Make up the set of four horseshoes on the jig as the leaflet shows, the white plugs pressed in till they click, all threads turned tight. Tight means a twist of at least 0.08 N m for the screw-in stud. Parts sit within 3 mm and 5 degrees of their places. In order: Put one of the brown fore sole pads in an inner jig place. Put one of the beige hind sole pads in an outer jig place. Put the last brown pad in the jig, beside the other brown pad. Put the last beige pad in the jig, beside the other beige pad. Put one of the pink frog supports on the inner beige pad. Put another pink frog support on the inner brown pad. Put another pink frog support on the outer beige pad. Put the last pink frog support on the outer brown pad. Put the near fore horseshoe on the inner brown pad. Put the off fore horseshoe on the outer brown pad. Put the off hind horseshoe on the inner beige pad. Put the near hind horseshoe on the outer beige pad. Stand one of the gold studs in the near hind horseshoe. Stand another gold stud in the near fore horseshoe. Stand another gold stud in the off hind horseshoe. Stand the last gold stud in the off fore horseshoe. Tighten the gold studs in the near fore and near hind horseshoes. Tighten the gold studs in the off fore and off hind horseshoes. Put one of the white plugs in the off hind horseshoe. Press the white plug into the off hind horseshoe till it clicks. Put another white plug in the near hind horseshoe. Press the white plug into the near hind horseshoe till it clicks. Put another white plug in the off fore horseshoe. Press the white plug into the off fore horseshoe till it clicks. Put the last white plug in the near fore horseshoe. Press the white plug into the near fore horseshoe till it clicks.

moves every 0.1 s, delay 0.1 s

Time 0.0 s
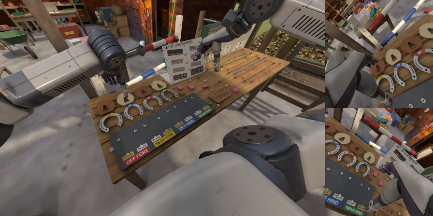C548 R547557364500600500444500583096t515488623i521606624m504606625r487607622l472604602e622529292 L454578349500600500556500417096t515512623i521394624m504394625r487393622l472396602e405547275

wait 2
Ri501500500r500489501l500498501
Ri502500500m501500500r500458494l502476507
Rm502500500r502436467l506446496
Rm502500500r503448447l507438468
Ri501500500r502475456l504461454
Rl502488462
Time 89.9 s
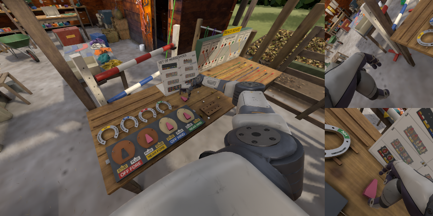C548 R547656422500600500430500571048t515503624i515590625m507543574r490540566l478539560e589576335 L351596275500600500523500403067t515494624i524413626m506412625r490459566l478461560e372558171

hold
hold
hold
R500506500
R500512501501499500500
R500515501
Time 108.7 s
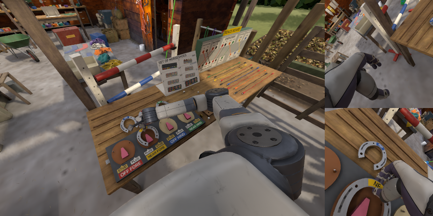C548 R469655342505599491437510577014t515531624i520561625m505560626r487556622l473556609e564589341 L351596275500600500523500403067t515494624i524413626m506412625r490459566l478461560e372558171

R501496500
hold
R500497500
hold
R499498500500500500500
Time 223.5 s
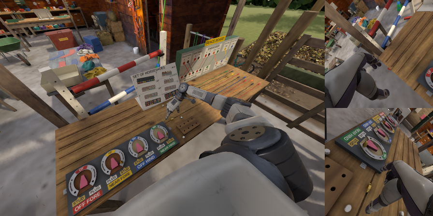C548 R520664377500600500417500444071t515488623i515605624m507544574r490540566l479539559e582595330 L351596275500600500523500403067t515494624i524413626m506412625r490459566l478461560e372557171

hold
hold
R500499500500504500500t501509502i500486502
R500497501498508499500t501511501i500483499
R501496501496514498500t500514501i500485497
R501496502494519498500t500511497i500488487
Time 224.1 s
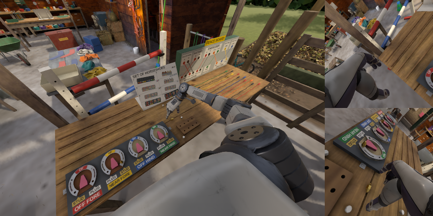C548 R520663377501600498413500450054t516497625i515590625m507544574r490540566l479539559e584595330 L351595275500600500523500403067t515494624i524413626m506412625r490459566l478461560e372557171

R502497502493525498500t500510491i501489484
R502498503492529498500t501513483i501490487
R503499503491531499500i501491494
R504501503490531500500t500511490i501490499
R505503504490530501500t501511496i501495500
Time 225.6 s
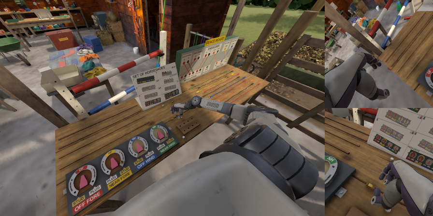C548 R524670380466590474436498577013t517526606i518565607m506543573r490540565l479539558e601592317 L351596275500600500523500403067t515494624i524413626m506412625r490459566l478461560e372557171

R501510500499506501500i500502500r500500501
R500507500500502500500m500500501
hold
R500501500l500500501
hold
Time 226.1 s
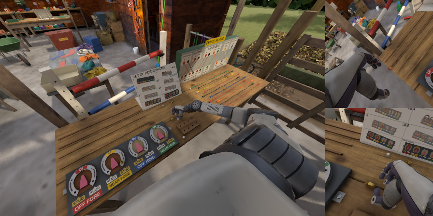C548 R524674380460589476445498584014t517526607i517568607m506543574r490540566l478539559e602594315 L351596275500600500523500403067t515494624i524413626m506412625r490459566l478461560e372557171

hold
R499500499
R497500498
R495500496
R495500496
R495500496
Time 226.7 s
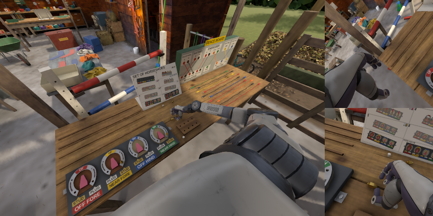C548 R523674379460589476445498583014t517526607i517568607m506543574r490540566l478539560e602594315 L351596275500600500523500403067t515494624i524413626m506412625r490459566l478461560e372557171

R495501497500500501500
R495502497
R495503497
R495503496
R495503496500499500500
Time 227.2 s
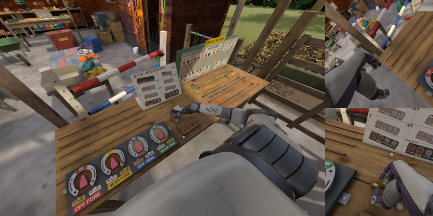C548 R521675377460588476445497584014t517526607i517568607m506543574r490540566l478539560e601594315 L351596275500600500523500403067t515494624i524413626m506412625r490459566l478461560e372557171

R495503496
R497504498
R499505499
R500506500
R500506500
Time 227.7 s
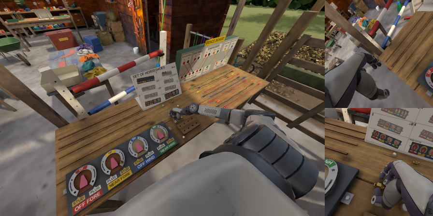C548 R519677376460588476444498583014t517526607i517568607m506543574r490540566l478539560e600596315 L351596275500600500523500403067t515494624i524413626m506412625r490459566l478461560e372557171

R500507500
R500507500
R500507500
R500506500
R500506500
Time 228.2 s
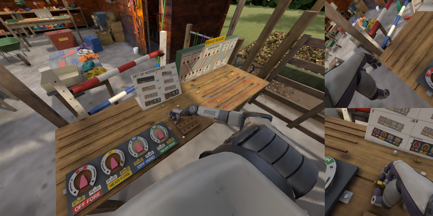C548 R519680376460588476444498583014t517526607i517568607m506543574r490540566l478539560e599598314 L351596275500600500523500403067t515494624i524413626m506412625r490459566l478461560e372557171

R500500500
hold
hold
hold
hold
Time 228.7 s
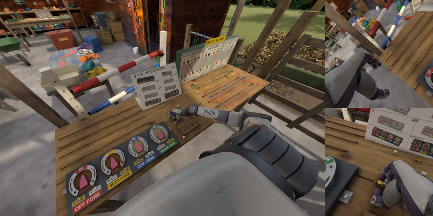C548 R519680376460588476444498583014t517526607i517568607m506543574r490540566l478539560e599599314 L351596275500600500523500403067t515494624i524413626m506412625r490459566l478461560e372557171

hold
Rt500502500i500499500
Rt500505500i500495500
hold
Ri500495500
Rt500502500i500495500
Ri500495500
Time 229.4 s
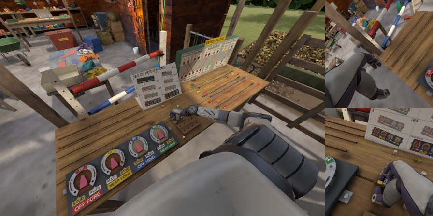C548 R519680376460588476444498583006t517531607i518562608m506543574r490540566l478539560e599599314 L351596275500600500523500403067t515494624i524413626m506412625r490459566l478461560e372557171

Rt500497500i500495500
Rt500499499i500499499
R500501500t501503498i501498498m500500497r500501498l501500498
Rr500500497
R500502500t501505499i501497499m500500497l501500497
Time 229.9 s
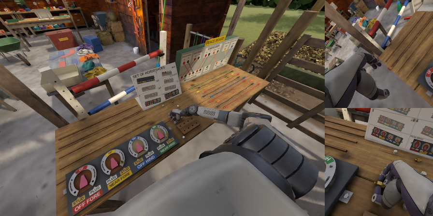C548 R519681376460588476444498583005t518531606i518559607m506543573r490541565l479539559e599599314 L351596275500600500523500403067t515494624i524413626m506412625r490459566l478461560e372557171

Rt500503499m500500497r500500497
R500502500i500496499m500500497r500500497l500500498
Rm500500497r500500497l500500498
Rm500500497r500500497l500500498
hold
Rm500500497r500501498l500501498
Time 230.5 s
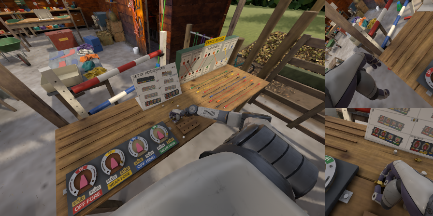C548 R519681376460588476444497583003t518533606i518560607m506543567r490540560l479539555e598599314 L351596275500600500523500403067t515494624i524413626m506412625r490459566l478461560e372557172

hold
hold
R500497500m500501499r499501499l500501499
R500491500
R499486500500499499500
R497483498502497497500
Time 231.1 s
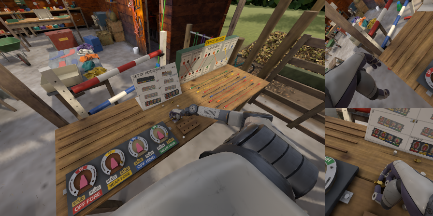C548 R519679376460588476444498583004t518533606i518560608m506544564r490541558l478541553e599598314 L351596275500600500523500403067t515494624i524413626m506412625r490459566l478461560e372557171

R494482494506492492500
R489481489510487488500
R482481482513484485500
R476482475515482484500
R469483467517481484500
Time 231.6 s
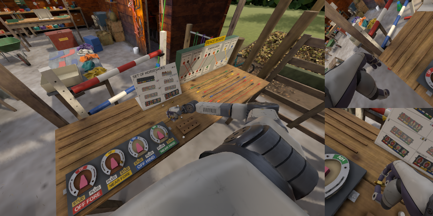C548 R513670369482597485428498569004t518533606i518560608m506544564r490542558l478541553e601588320 L351596275500600500523500403067t515494624i524413626m506412625r490459566l478461560e372557171

R465485462519480485500
R461487456520480486500
R458489452522480487500
R456491450523480489500
R456493449523480491500
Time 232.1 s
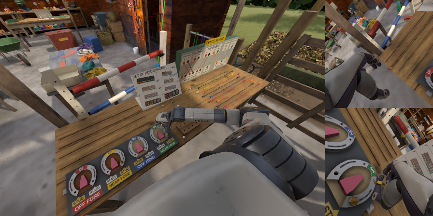C548 R495664350505598517409497541004t518533606i518560608m506544564r490542558l478541553e595599318 L351596275500600500523500403067t515494624i524413626m506412625r490459566l478461560e372557171

R455496447523480492500
R456499447524480493500
R458501449524480495500
R460503451525480497500
R463505454525480499500t499501499i501495497r500501499
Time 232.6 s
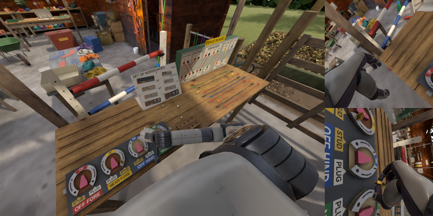C548 R477662328504585552401498510004t518533606i518560608m506544564r490542558l478541553e582615312 L351596275500600500523500403067t515494624i524413626m506412625r490459566l478461560e372557171

R467507458525480500500e478523481
R472509464524480502500e485516485
R478510472523482503500e491510488
R485511480519484503500e498505490
R491510486515487504500e501502493
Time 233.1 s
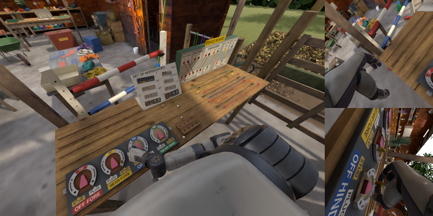C548 R462665312481558579402499478004t518533606i518559607m506544564r490542557l478541552e573625303 L351596275500600500523500403067t515494624i524413626m506412625r490459566l478461560e372558171

R495509492510491503500
R497508495505495502500
R498506498
R499503499500499500500
hold
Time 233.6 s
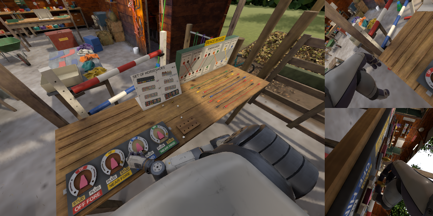C548 R459669308470547583406499467004t518533606i518559607m506544564r490542557l478541552e573626301 L351596275500600500523500403067t515494624i524413626m506412625r490459566l478461560e372557171

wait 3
R500500501
hold
R500500501
hold
hold
R500495500
R500491500
R500489501500501500500
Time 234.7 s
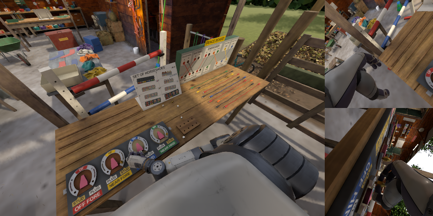C548 R459668308470547583406499467004t518533606i518559607m506544564r490542557l478541552e573626301 L351596275500600500523500403067t515494624i524413626m506412625r490459566l478461560e372557171

R501490502499503499500
R500491504495507499500
R500492508491512498500
R502493516487518497500
R505493524484522497500
